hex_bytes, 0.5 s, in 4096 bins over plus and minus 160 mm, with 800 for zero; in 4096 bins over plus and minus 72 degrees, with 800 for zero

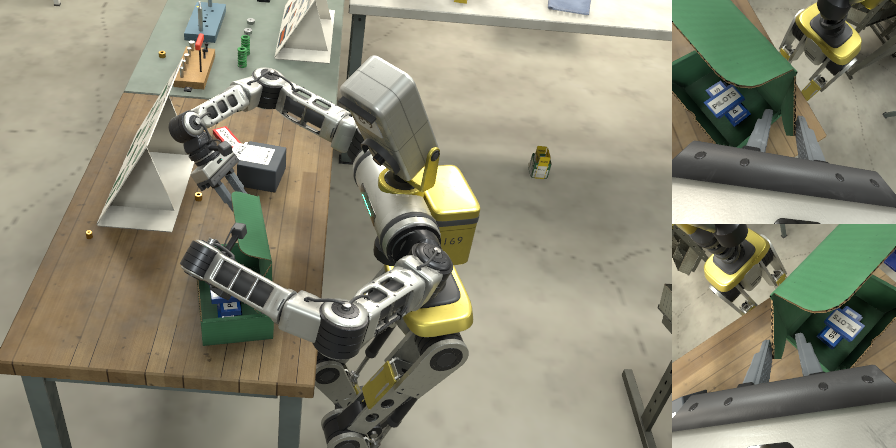R -143 1149 1421, 58 77 -25, -42 1 -91, 33. L -86 1150 1146, 43 77 47, 75 -1 -66, 32. Base. Camera 2199, 5 65 76, 100 -7 0

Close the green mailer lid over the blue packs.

81768E5BA65E86B9AEA378189755BB9A8865655A2A800800800
